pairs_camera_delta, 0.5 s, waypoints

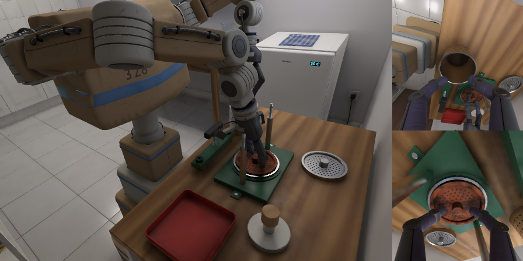R 166 72 622, 32 76 56, -23 -52 83, 45, tips 0 -31 146, 0 31 146. L 159 -124 748, 2 93 37, 94 11 -31, 39, tips 0 29 146, 0 -27 147. Base. Camera 459, -9 -83 -54

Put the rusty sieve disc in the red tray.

R: position x=-1 y=+2 z=+0 grip=-17 thumb thumb_x=+0 thumb_y=+9 thumb_z=+0 index index_x=+0 index_y=-9 index_z=+0 | L: position x=+0 y=+0 z=+0 rotation rx=+0.1 ry=+0.0 rz=+0.0 grip=-1 thumb thumb_x=+0 thumb_y=+0 thumb_z=+1 index index_x=+0 index_y=+0 index_z=+0 | base forward=+0 left=+0 turn_left=+0.0
